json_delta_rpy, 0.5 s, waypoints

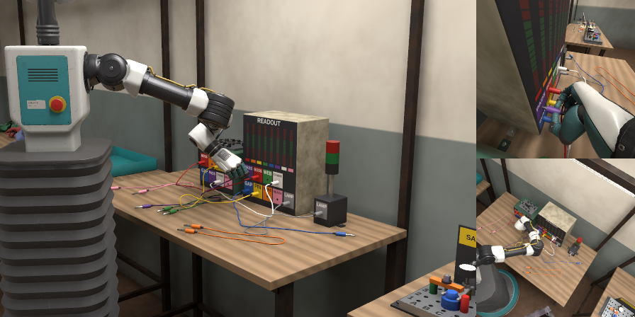R 254 -606 945, 29 -46 -84, -85 -53 0, 2, tips 16 35 106, 18 57 108, 6 46 63, -10 43 56, -22 42 51. Base. Camera -1679 -403 1435, 97 -9 -21, -10 -100 0

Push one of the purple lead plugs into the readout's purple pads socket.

{"arm": {"position": {"x": 15.9, "y": -19.3, "z": 1.2}, "rotation": {"roll": -0.3, "pitch": -0.6, "yaw": -1.3}, "grip": 0.00, "thumb": {"thumb_x": 5.5, "thumb_y": 27.3, "thumb_z": -19.3}, "index": {"index_x": 7.0, "index_y": -25.8, "index_z": -22.0}, "middle": {"middle_x": 0.0, "middle_y": 0.0, "middle_z": 0.1}, "ring": {"ring_x": -0.1, "ring_y": 0.0, "ring_z": -0.2}, "little": {"little_x": 0.3, "little_y": 0.0, "little_z": 0.2}}, "base": {"forward": 0.1, "left": 0.0, "turn_left": 0.0}}
